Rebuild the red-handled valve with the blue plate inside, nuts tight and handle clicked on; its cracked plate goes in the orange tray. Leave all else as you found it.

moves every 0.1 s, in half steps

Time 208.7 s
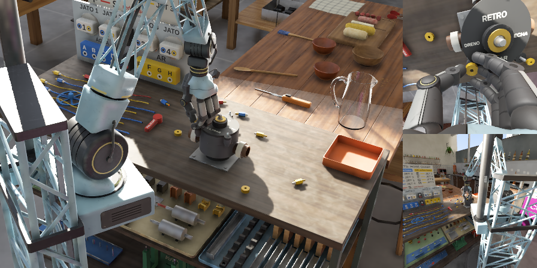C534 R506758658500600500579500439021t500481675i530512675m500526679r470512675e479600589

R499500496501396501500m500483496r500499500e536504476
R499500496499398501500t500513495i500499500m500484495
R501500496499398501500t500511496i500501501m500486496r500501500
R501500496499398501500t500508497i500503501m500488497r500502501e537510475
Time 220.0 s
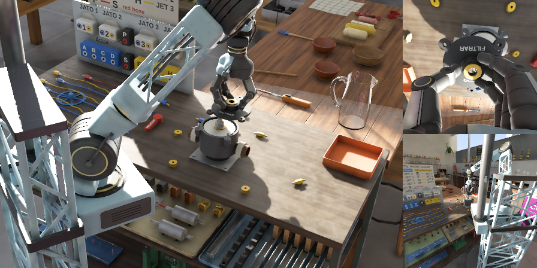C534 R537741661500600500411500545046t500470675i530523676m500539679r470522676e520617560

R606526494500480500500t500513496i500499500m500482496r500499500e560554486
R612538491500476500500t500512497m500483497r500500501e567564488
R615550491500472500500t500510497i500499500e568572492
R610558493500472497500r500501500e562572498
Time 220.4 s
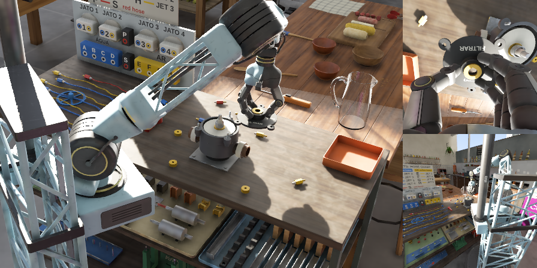C534 R560750660499600500404499528046t500470675i530523676m500539679r470523677e533630558

R602570493500472497500t500509498i500501500m500484497
R596578493500472497500t500508498
R586588494500472497500t500507498r500501500
R574594495500476497500m500482496
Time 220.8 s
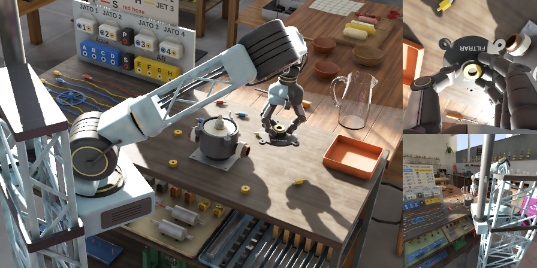C534 R579766659500600499400500509047t500469676i530524676m500539679r470524676e545646559

R552594496501480499500t500508498m500481496e541572510
R535588499501484499500t500509498e534564509
R517574500500490497500t500512497i500499500m500481496r500499500e524550510
R507560501t500509498m500486497
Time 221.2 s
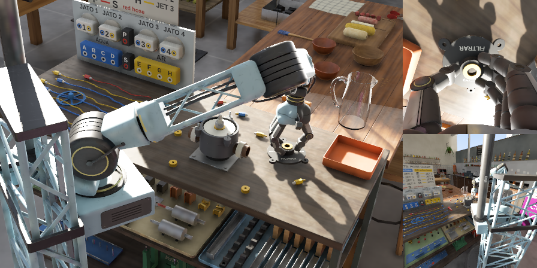C534 R586783658500600499400500500046t500468676i530524676m500538679r470524676e552660561

R500542500t500503499m500495499r500499500
R500526500501500499500t500499500i500501500m500501500r500501500
R499512499
Rt500499500i500502500m500501500r500502500
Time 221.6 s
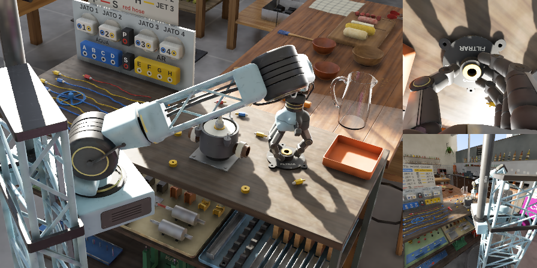C534 R586788658500600499400500500050t500467676i530524676m500540679r470524677e554663562

Ri500502500m500501500r500502500
Rt500497500i500504500m500503500r500504500
Rt500493500i500510501m500506500r500510501
Rt500488499i500514501m500509499r500514501
Ri500515501m500512498r500515501
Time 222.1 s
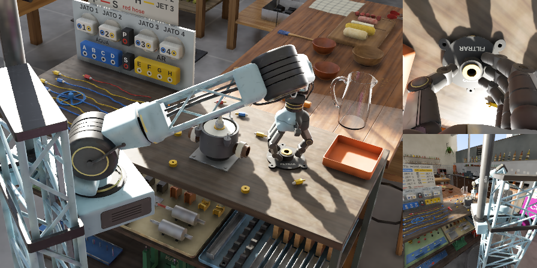C534 R586788658501600499400501500061t500461676i530533677m500545679r470533677e554663562

R500492500t500493500m500507499
R500478500m500501499
R496456501m500497500
R486436500500504500500m500496500
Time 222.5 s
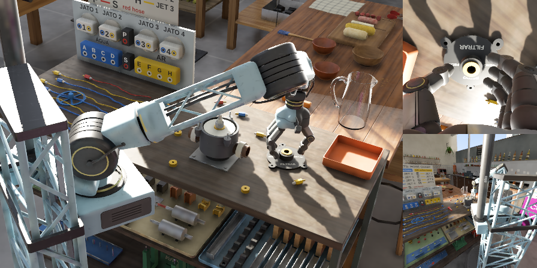C534 R585784658501600500400501500073t500454676i530543678m500550678r470543678e553660562

R463420502500516500500m500496500e472442488
R438410505500532500500m500496500e460424491
R415408508500546500500m500496500e448410498
R402408509500556500500i500501500r500501500
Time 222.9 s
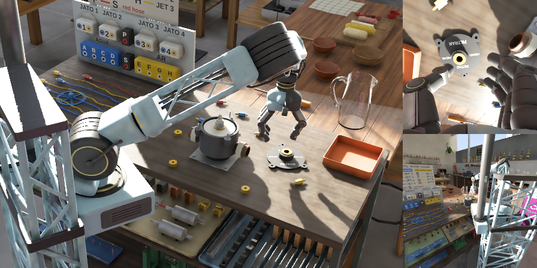C534 R574767659501600500402501519069t500454676i530543678m500546678r470543678e545645560

R398416510501558501500
R402426509500558503500
R414440506500550503500
R431454506500540503500
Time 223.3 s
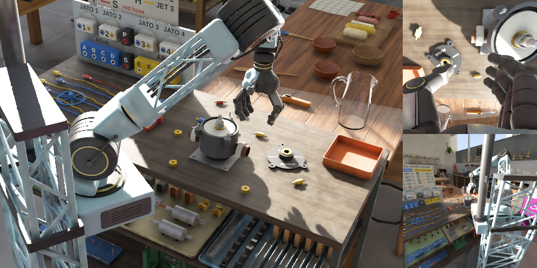C534 R555752660501600500417501555067t500454676i530544678m500544678r470544678e530627561

R453470504500528503500
R479486501
hold
hold
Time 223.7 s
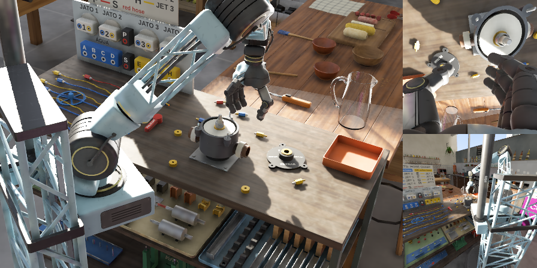C534 R549748660500600500424500565067t500454676i530544678m500544678r470544678e525622562

Ri500501501
Rt500493502i500513502m500506502r500513502
Rt500478505i500535502m500521504r500538501
Rt500463503i500555494m500536502r500556494
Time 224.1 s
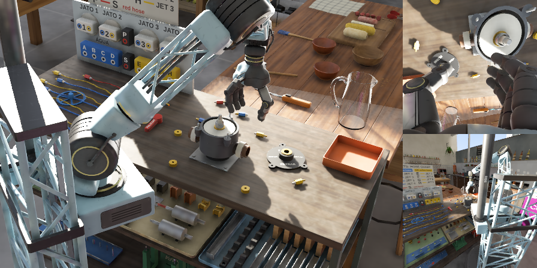C534 R549748660500600500424500565081t500447678i530557680m500551680r470558680e526622562

Rt500461498i500559484m500538498r500557484
Ri500545479m500527496r500540482
Rt500485496i500526483m500513497r500520488
Ri500512490r500511492
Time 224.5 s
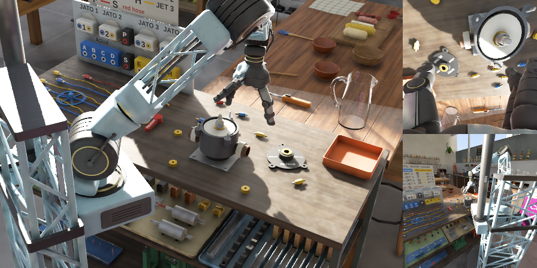C534 R549748660500600500424500565152t500411677i530617664m500589679r470615664e526622562

Ri500509492r500507495
Rt500501499i500506495m500499500r500508494
R497498500t500505500m500495500
R492496500t500508500m500492500
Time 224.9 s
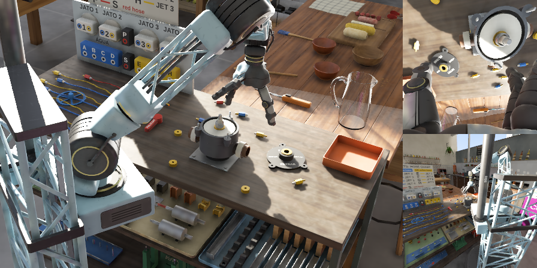C534 R549748660500600500424500565152t500410677i530624658m500588679r470624657e526622562

R487494501500502500500t500509499m500490499
R484492501500504500500t500510499m500490499
R483492503500506500500t500509499m500490499e492494500
R482492501500506500500t500507500m500490500e492492500
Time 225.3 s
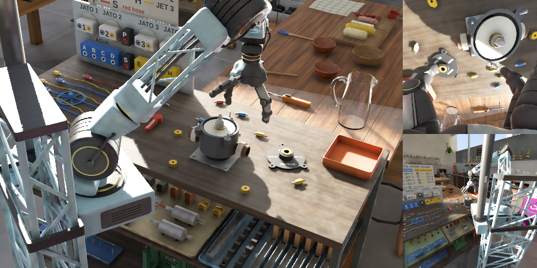C534 R546747661500600500426500567130t500422676i530625657m500575678r470625657e524621562

R479490501500508500500t500506500m500490500e487490501
R475488503500510500500t500506500m500489500e483486503
R472488503500512500500t500507499m500488500
R469488503500514500500t500508499m500488500
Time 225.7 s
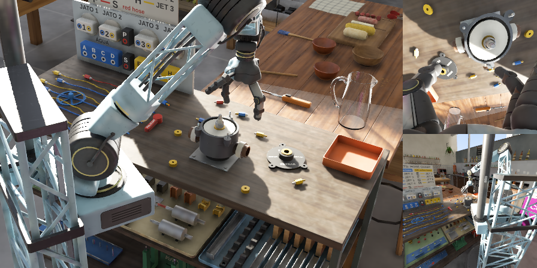C534 R541745661500600500431500572110t500429676i530625657m500562678r470625657e521618562

R467488501500514500500t500508500m500488501
R466488502500516500500t500508500m500489500
R466488502500516500500t500509500m500488500
R466492502499516501500t500509500m500488500
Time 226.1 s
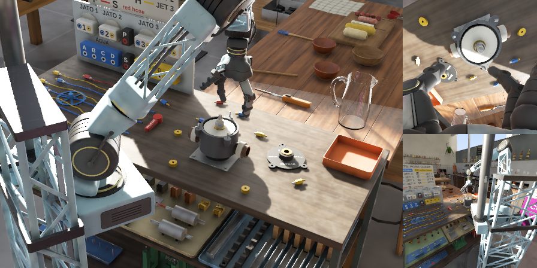C534 R534742661501600500439500579087t500437676i530625657m500548678r470625657e515614564

R466494502499514501500t500510500m500488500
R469496503501512501500t500510500m500488500
R473500501501510501500t500510500m500488500
R476504501500508500500t500510500m500489500
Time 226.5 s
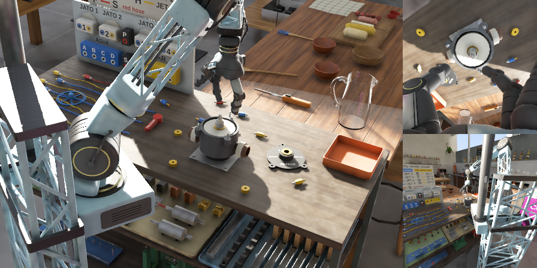C534 R528741662500600500446500584062t500448676i530625657m500534678r470625657e511611565

R482510501500506500500t500511500m500495500
R487512501500504500500t500511500m500496500
R493512499t500512500
R497512500t500512500
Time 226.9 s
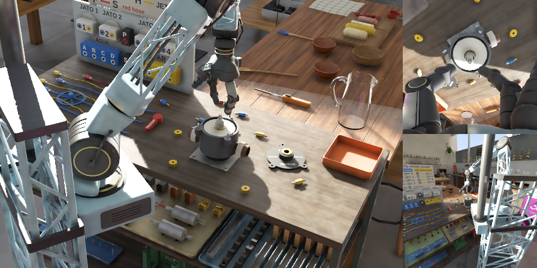C534 R525744662500600500449500586044t500460676i530625657m500527678r470625657e510610566

R499510501t500504500
R500508500t500506498i500498501m500488496r500497503
Rt500501500i500499500m500499500r500499500
R500502500t500505500i500501499m500502500
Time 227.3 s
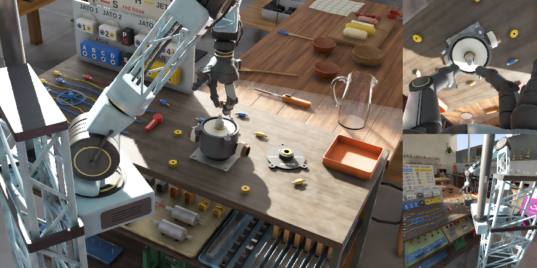C534 R525746662500600500449500586030t500467675i530623658m500521676r470624658e511611567

Rm500506502
Rt500502500i500501500m500499500
Rt500509497i500494505m500483494r500502498
R500506497t500501500i500499501m500499500r500505495
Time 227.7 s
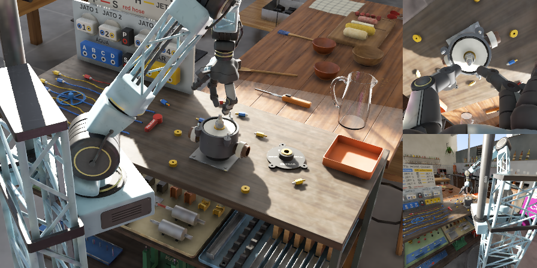C534 R525746662500600500449500586027t500471675i530624657m500521677r470619662e511611567

R500516497m500505502r500505496
R501528499m500511503
R501534501i500501499
R500532500t500502500m500496500r500504496e520514509
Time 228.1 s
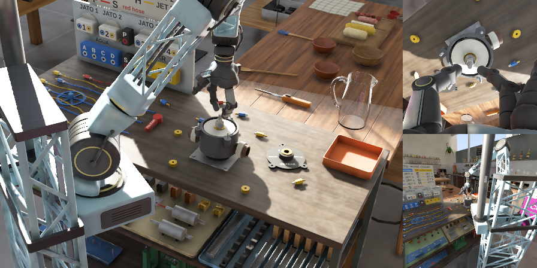C534 R525750662500600500449500586031t500472675i530624657m500526678r470622659e513613569

R499524499t500504500m500495500
R500516497r500502498
R500508500t500504500m500495500
Rt500504500m500495500
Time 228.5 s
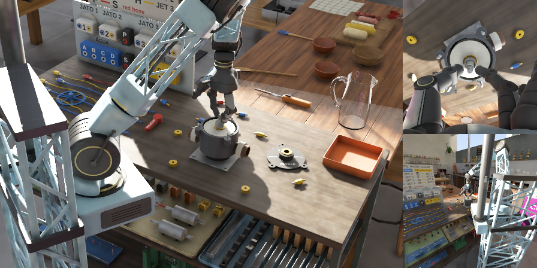C534 R525754662500600500449500586022t500475675i530624657m500521678r470621660e515615570

Rt500504500m500495500
Rt500504500m500495500
Rt500504500m500495500
Rt500504500m500495500
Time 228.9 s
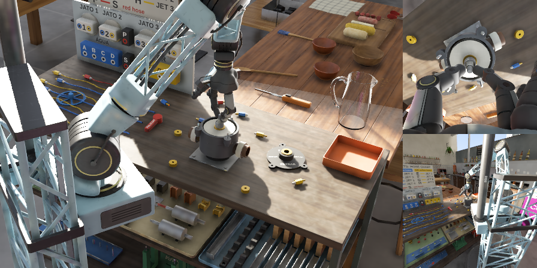C534 R525754662500600500449500586012t500480675i530624657m500515678r470622660e515615570

Rt500504501m500500499
Rt500501501m500501500
Rt500502499i500499501m500493497r500502498
Rt500506497i500493506m500485495r500499501
Rt500510495m500481492r500494505
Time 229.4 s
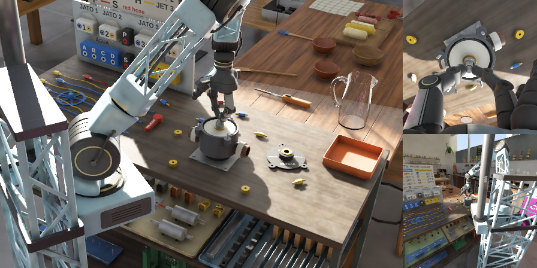C534 R525754662500600500449500586007t500482676i530621660m500512678r470620661e515615570

Ri500492506m500483493r500492506
R500496500t500511495i500492506r500491507
R500486500t500511496i500492506r500493505
R500474500i500492505r500493505
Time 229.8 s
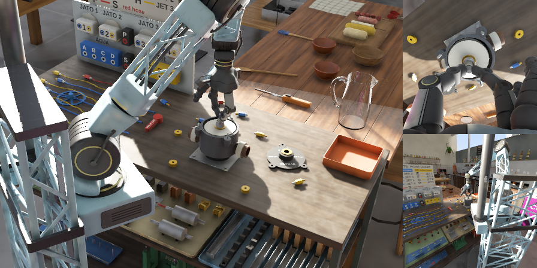C534 R525753662500600500449500586006t500482675i530612667m500512678r470611668e515614570

R500456500t500510496i500492505r500496503
R500444500i500492505r500497502
R500446500i500492505r500499500
R500456500i500492504m500483493
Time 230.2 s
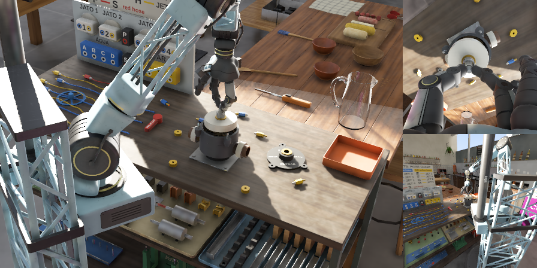C534 R525743662500600500449500586006t500482675i530602673m500512678r470604672e510610566

R500476500
R500490500
Ri500496502
hold
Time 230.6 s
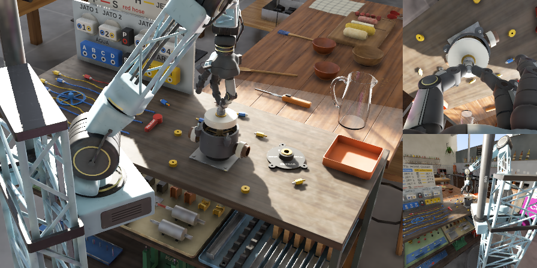C534 R525741662500600500449500586006t500482675i530596676m500512678r470601674e509609565

hold
R494486500
R487474501
R465468504
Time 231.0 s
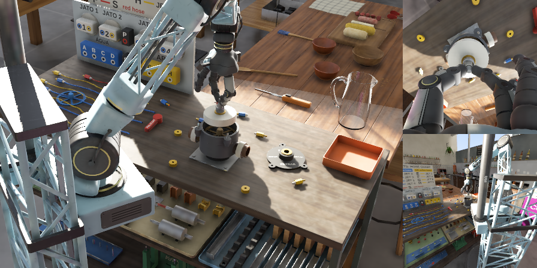C534 R523738662500600500449500586006t500482675i530595677m500512678r470601674e507608565

R443472508e470482498
R416478512500502503500
R398488516
R381506519500500503500
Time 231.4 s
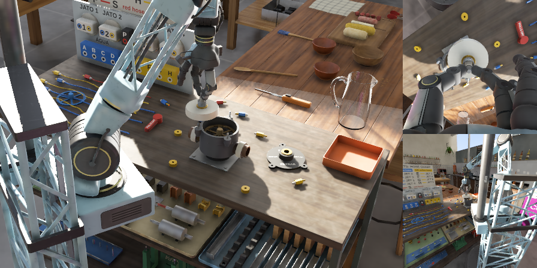C534 R506735664499600500450500587006t500482675i530594677m500512678r470601674e500604566

R374524520
R378546519501500504500
R390566516e504514558
R407588513501500504500
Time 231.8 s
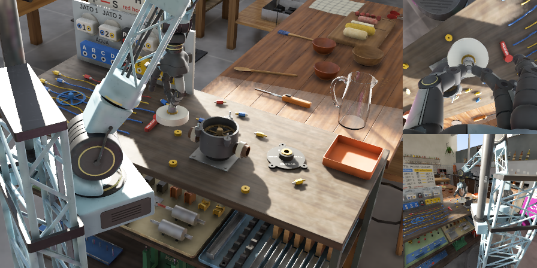C534 R482745667498600500450499587006t500482675i530594677m500512678r470601674e496603576

R425602512
R448606507
R467600504503500503500
R486586503
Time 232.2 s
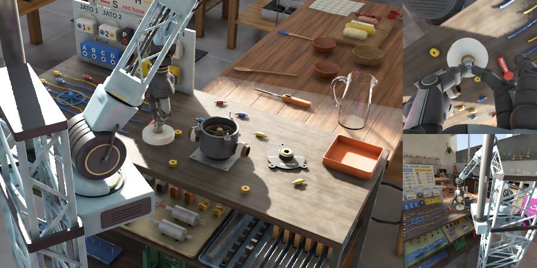C534 R472766669496600500450498587006t500482675i530594677m500512678r470601674e499611593

R494570500t500507497m500487494r500505497
R499550499t500503499m500495498r500502499
R500532497t500499500m500501500r500501500
Rr500499500e510510507
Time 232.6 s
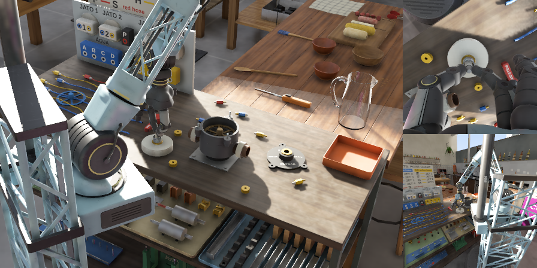C534 R471776669496600501450497587009t500481676i530594677m500513678r470602674e501616601

R501502499t500499500
R500500500500500500500t500499500m500501500r500498501
R500500500t500497500i500506497m500504500r500502500
Rt500493500i500514493m500510499r500509495
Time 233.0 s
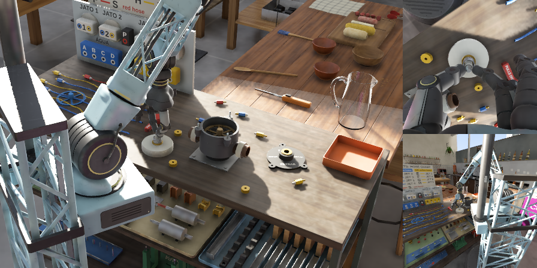C534 R471776669496600501450497587014t500479676i530597675m500516678r470602674e503617601

Rt500489500i500518490m500512500r500514491
Rt500491500i500516490m500509500r500517487
Rt500496500i500513490r500513490
Ri500512490r500507494
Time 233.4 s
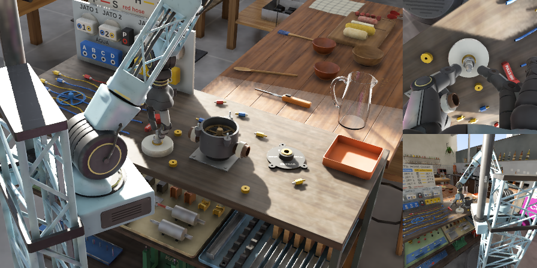C534 R471776669496600501450497587032t500470676i530616664m500526678r470616664e503617601

R500492500t500499500i500509492m500502500r500505496
R500480500i500506495r500505496
R503462500
R507446499r500505496
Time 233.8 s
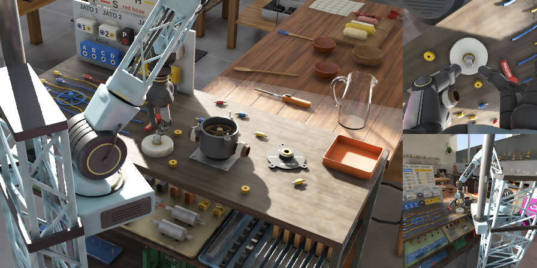C534 R472771669496600501450497586035t500470676i530624657m500528678r470621660e502615598

R527432496r500504496
R552426491
R582428487499500499500r500504496
R601438485r500503497
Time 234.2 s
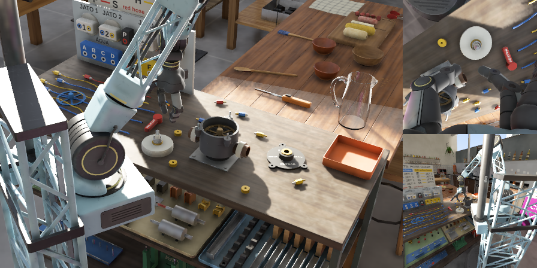C534 R484756667497600501450497586035t500469676i530624657m500528678r470621660e501609585

R610450484497500497500
R618462483e526502447
R619472481499500496500r500503497e530508454
R618480483e532512461
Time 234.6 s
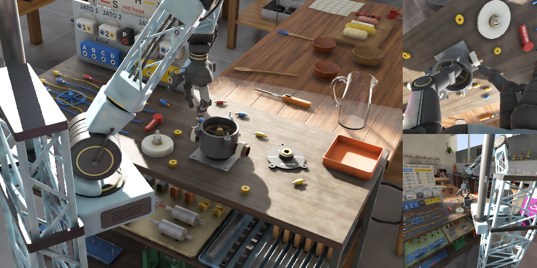C534 R507749664499600501449499586035t500469676i530624657m500528678r470619662e506609573

R606492483r500503497
R589504485r500503497
R565514489r500503497
R537522495r500503497
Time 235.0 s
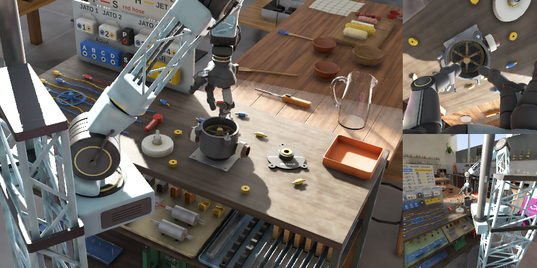C534 R523750662499600500450499586035t500469676i530624657m500528678r470617663e512612569

R516522499r500503497
R503512500500500497500
Rr500505496
Rr500506495
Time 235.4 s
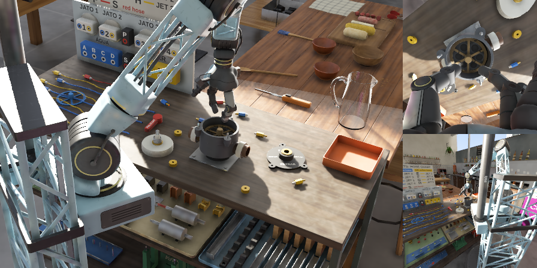C534 R524752662500600500450500586035t500469676i530624657m500528678r470617664e514613570

hold
R501504499r500505496
R501518499r500505496
R504538499r500505496
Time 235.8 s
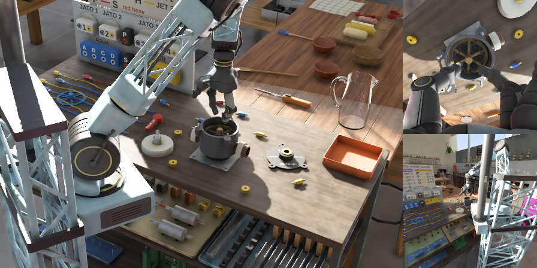C534 R525754662500600500450500586035t500469676i530624657m500528678r470622659e514614570

R504558499500498500500r500503497
R503564500t500502500m500498500e531532526
R499556499t500505500m500494500e527528521
R500540500t500509500m500491500
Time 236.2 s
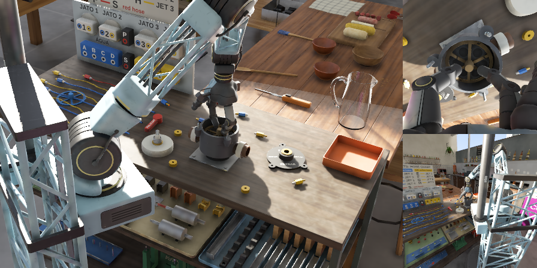C534 R525766661500600500449500586029t500472676i530624657m500525678r470624657e520619575

R500520500t500511500m500495500
Rt500505500m500494500
Rt500505500m500495500
Rt500503498i500499502m500491497r500498501
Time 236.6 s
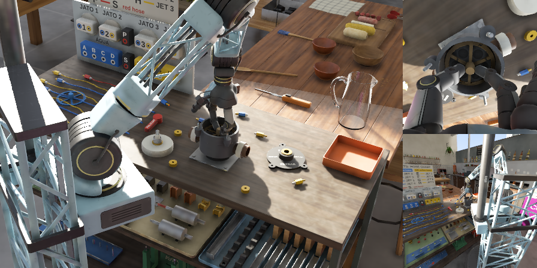C534 R525768662500600500449500586019t500478676i530624657m500520679r470624657e521620576

Rt500509496i500495505m500484493r500493506
Rt500514494i500493506m500478490r500493506
Ri500492506r500492506
Rt500514495i500492506m500479491r500492506
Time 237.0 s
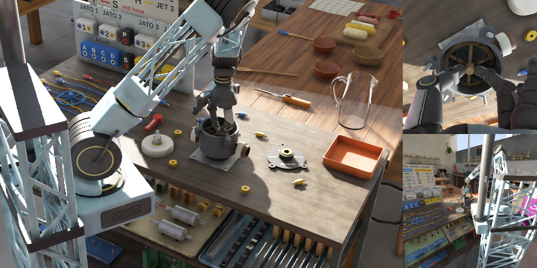C534 R525768662500600500449500586016t500479675i530616664m500518678r470616664e521620576

Ri500492506r500492506
Ri500492505r500492505
Ri500492505r500492505
R500492500i500492505r500492505
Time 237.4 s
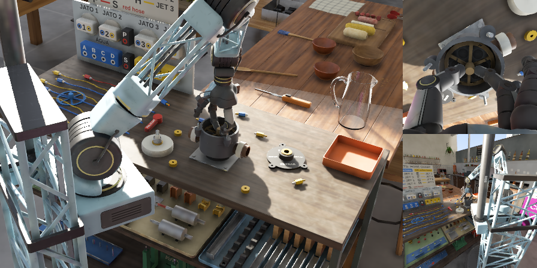C534 R525768662500600500449500586016t500479675i530607670m500518678r470606670e521620576

R500478500i500492505r500492505
R500456500i500492505r500492504
R499436499
R516428499i500497501r500496502
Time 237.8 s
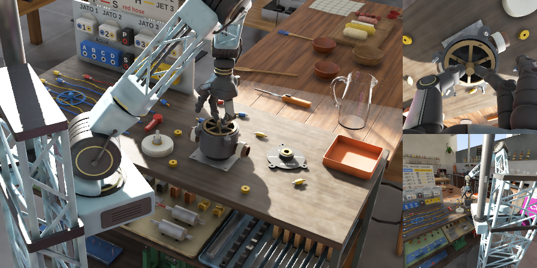C534 R525758661500600501449500586016t500479675i530599675m500518678r470597675e517617573

R548432498499498501500i500499500r500497501
R583452497499494501500e522512468
R612478497499492501500i500497501r500498501e546534472
R625498496499488501500
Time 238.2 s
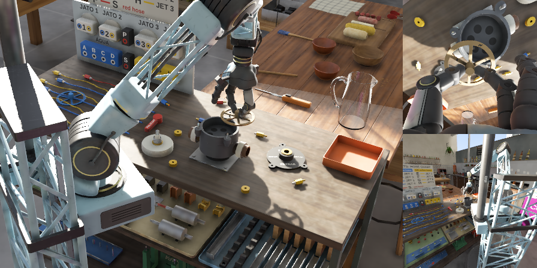C534 R543750661500600500445500584016t500479675i530597676m500518678r470595676e520617566

R627510496500486500500
R627512496500484500500
R626516494501482499500
R627518496503482500500e561566491
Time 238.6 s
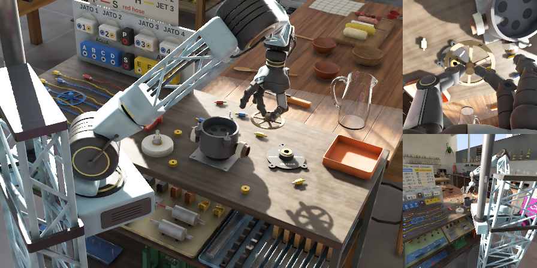C534 R568752661498600500435499576016t500479675i530595676m500518678r470595676e532629564

R627520496501482499500e561572494
R627522496501482499500
R626524497501482499500
R623524497501482499500
